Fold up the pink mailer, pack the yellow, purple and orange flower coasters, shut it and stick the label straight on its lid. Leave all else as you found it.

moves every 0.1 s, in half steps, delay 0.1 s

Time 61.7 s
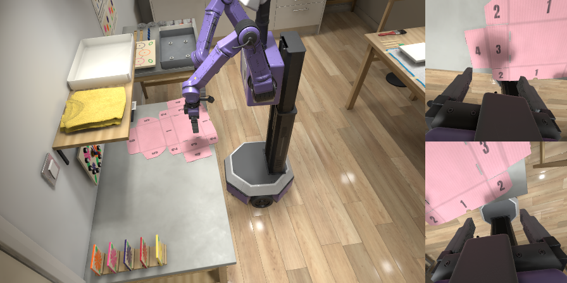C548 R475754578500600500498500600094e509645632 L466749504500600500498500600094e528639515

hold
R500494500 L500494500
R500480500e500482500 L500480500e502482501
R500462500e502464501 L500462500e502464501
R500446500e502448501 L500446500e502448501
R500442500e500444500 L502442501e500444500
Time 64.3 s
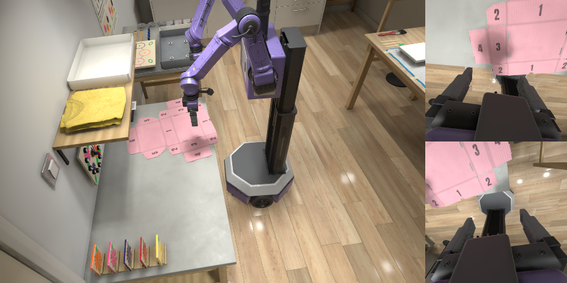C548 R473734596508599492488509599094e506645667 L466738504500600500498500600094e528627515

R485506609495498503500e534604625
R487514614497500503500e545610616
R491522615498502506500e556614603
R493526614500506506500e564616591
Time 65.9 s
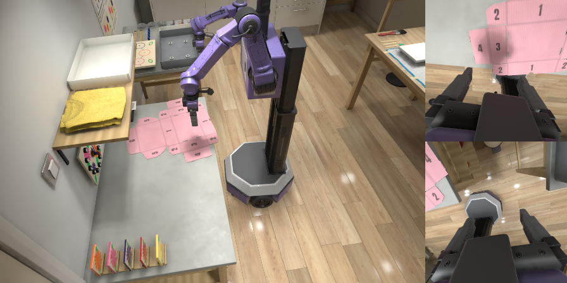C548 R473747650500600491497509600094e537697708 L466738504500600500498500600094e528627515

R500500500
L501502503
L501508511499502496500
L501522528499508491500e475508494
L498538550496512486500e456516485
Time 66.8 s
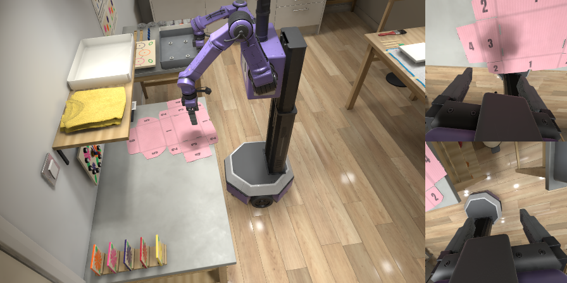C548 R473747650500600492498508600094e537697708 L466746515510599497507502600094e519630513

L498562670508522490500e396572459
L493550683514516496500e397584455
L488530692521508505500e404592453
L478508691528498510500e413598452
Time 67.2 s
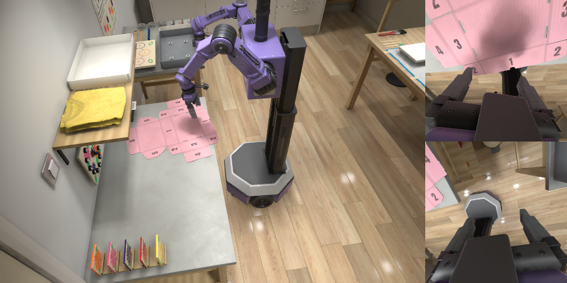C548 R473747650500600492498508600094e537697708 L466756540517598497520500598094e502641507

L469486681534488513500e425600452
L457468661537478515500e437598454
L449456635537470515500e449592456
L445452606536468512500e463582460
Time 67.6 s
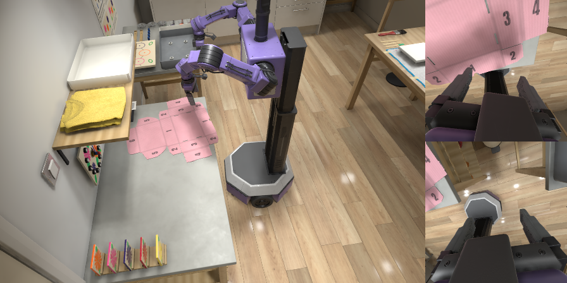C548 R473747650500600492498508600094e537697708 L461756570511599513517486598094e489657501

L446454579530468510500e473570468
L455462552523474508500e481554475
L468472532515482505500e489536482
L482484515509490503500
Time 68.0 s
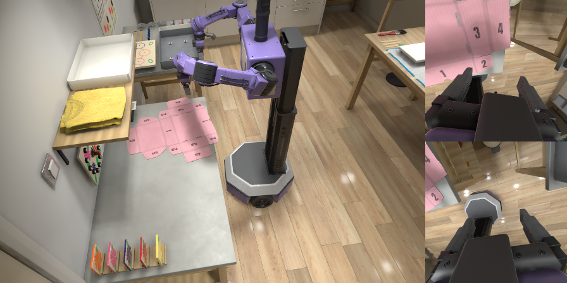C548 R473747650500600492498508600094e537697708 L453749585502595530502470595094e483668495

hold
hold
hold
hold
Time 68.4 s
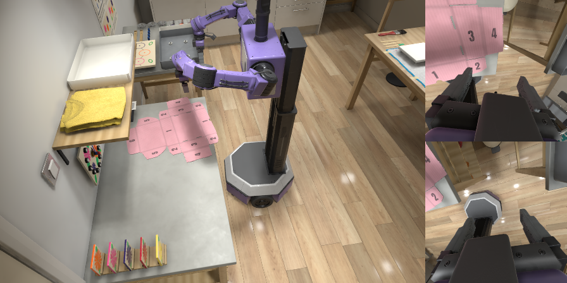C548 R473747650500600492498508600094e537697708 L451747587499594534498466594094e483671494

B500500503
B500500509
B500500517
B500500524
R499500497 B500500530
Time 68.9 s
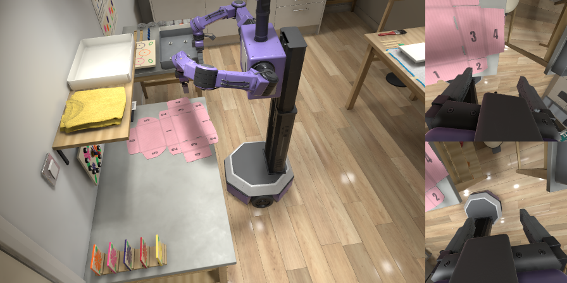C548 R471747648500600491495509600094e534697707 L451747584498594534496466594094e485671492

B500500537
L501500498 B500500543
B500500549
B499500555
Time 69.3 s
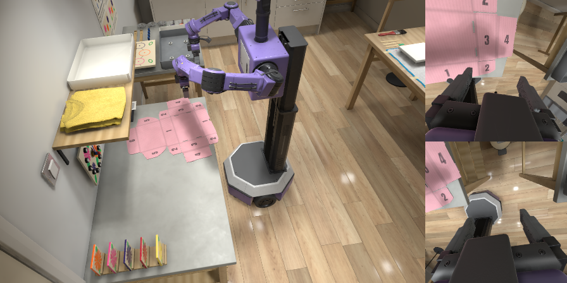C548 R464747638501600491486509599094e521697704 L450747573495594534487466593094e493671485

R499500497 B499500561
L501500498 B500500566
B500500570
B500500574
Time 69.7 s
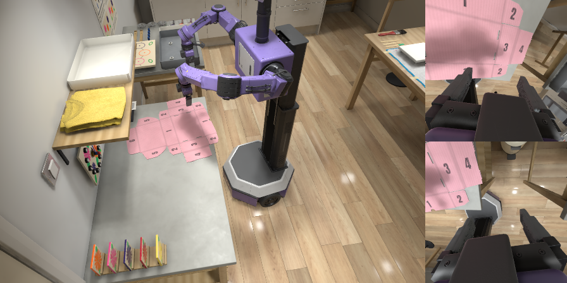C548 R455747621502600492470509595094e500697695 L452747554489594532471466590094e509671474

B499500578
B500500582
R501498499 B500500585
L501500499 B500500587
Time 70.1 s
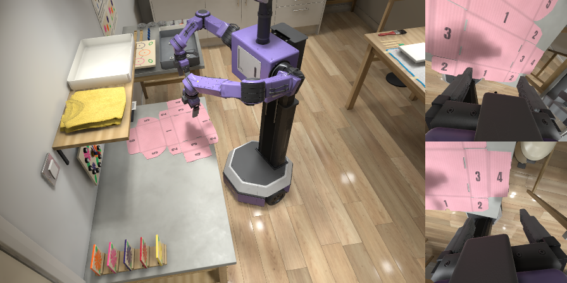C548 R448747596504600493450509586094e476697678 L459747530483594529453466581094e532671465

B499500589
B499500591
B500500592
B500500592
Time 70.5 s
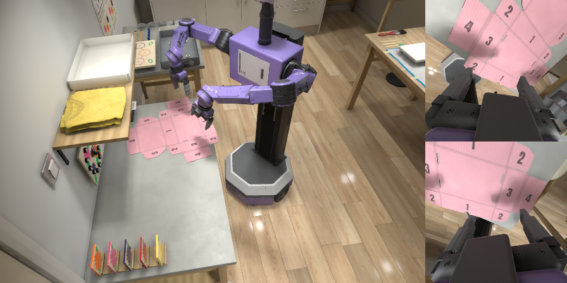C548 R446747567506600494430509571094e453697653 L474747506476594524434466567094e561671460

B500500592
B499500591
B500500590
B500500588
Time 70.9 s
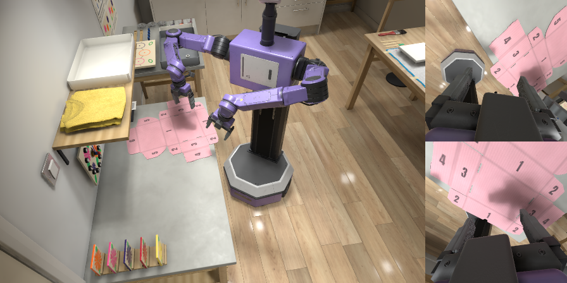C548 R452747537507600496414509551094e437697622 L494747485471594517419466548094e590671463

B500500586
B499500583
B499500580
B500500576
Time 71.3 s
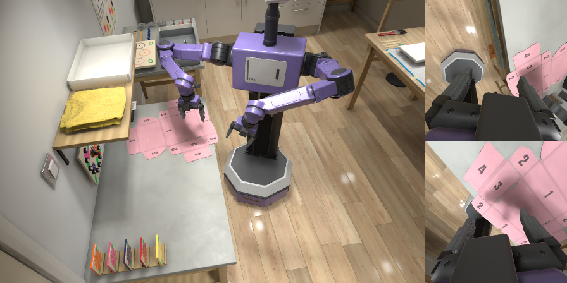C548 R465747511508600498405508529094e429697590 L518747471467594510410466527094e616671472

B500500571
B500500567
B499500562
R500500502 B500500556
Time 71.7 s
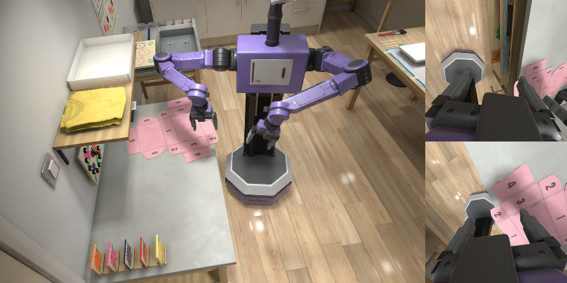C548 R480747492508600499401508509094e429697562 L540747464466594503406466508094e636671485

L499498502 B500500550
B500500544
R497500501 L498500499 B500500539
B500500532
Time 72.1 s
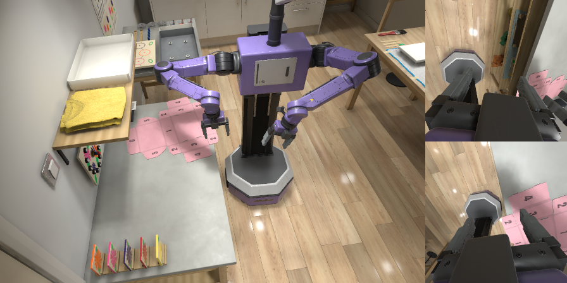C548 R493747481508600500401508494094e432697543 L557747461466594498406466495094e648671497

B500500525
B499500518
L497500501 B500500511
B501500505
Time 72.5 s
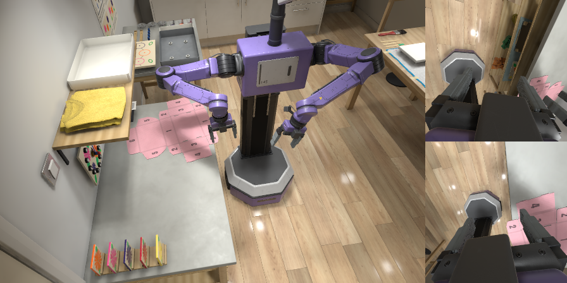C548 R500747476508600501401508487094e435697533 L566747461466594495407466488094e654671503

B511500500
B525500499
R500502496 B542500499
B553500499
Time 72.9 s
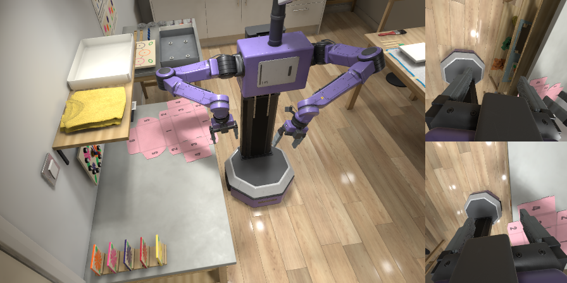C548 R501746473509600500401509486094e436697528 L566746459466594494407466487094e655671500

B557500499
B552500500
B541500500
B525500500
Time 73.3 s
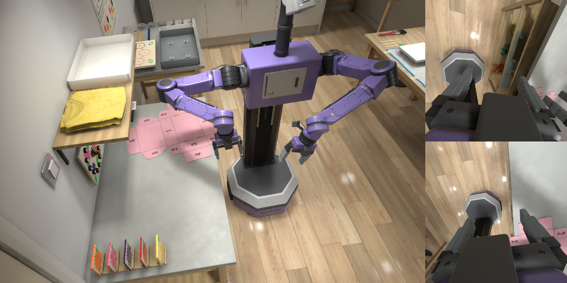C548 R505747449508600501401508486094e439697507 L570748435466594495407466487094e658671479

B509500498
B500500494
B498500487
B500500478
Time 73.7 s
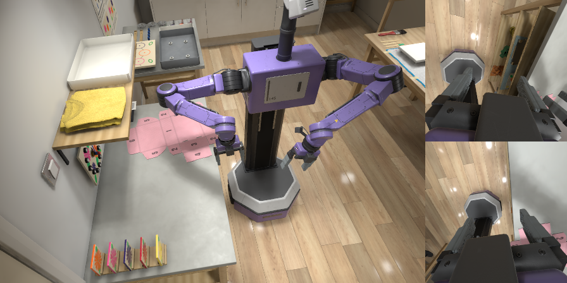C548 R505747444508600501401508486094e440697501 L570747429466594495407466487094e658671472

R499502497 B500500470
L498502495 B500500462
R497500501 B500500455
B500500448
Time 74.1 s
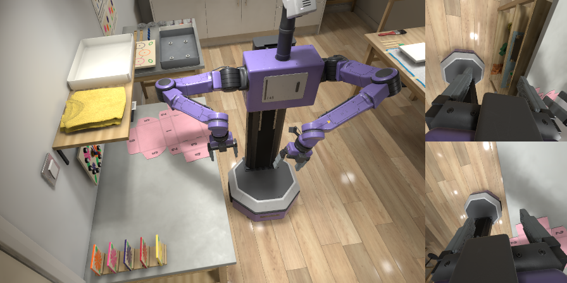C548 R497747449508600501401508494094e437697512 L561747430466594498406466494094e653671465

L497498503 B500500442
B500500436
R500500500 B500500430
B500500425
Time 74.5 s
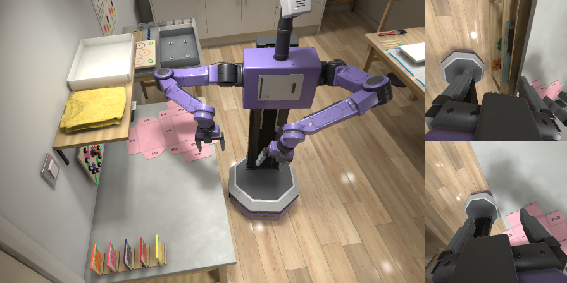C548 R483747462508600499401508510094e433698533 L543747433466594503407466509094e639671453

B500500421
B500500418
R500500502 B500500415
B500500412
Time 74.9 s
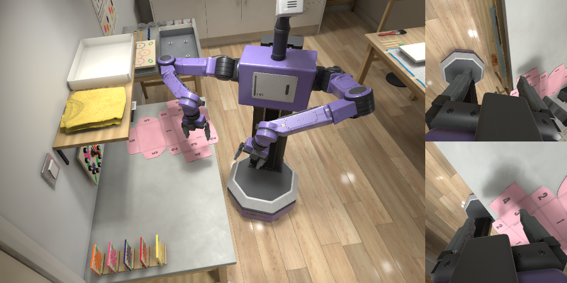C548 R467747483508600497405509531094e434698563 L519747441467594511411466529094e617671440

B500500410
B500500409
B500500409
B500500409
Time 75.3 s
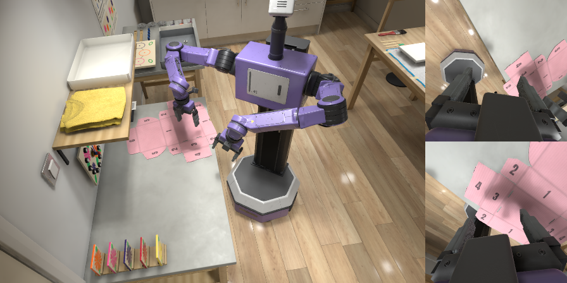C548 R456747510507600495416509554094e444698596 L495747457471594518421466551094e590671432

B500500411
B500500413
B500500416
B500500419
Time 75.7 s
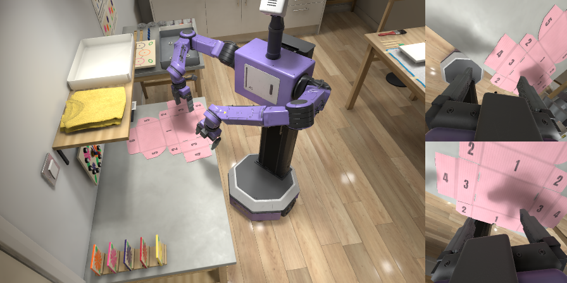C548 R451747540506600494432509573094e461698626 L476747478477594525436466569094e562671430

B500500423
B500500428
B500500433
B500500439
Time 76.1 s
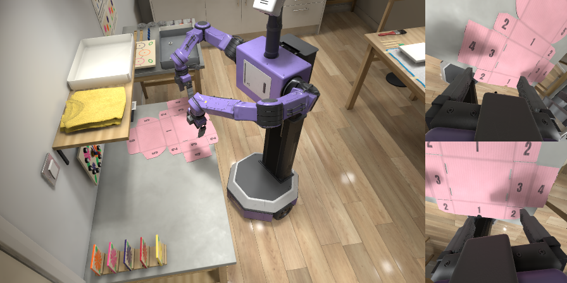C548 R453747566504600492449509586094e481698648 L464747500483594529452466581094e537671434

B500500445
B500500452
R500498497 B500500459
L501500498 B500500467
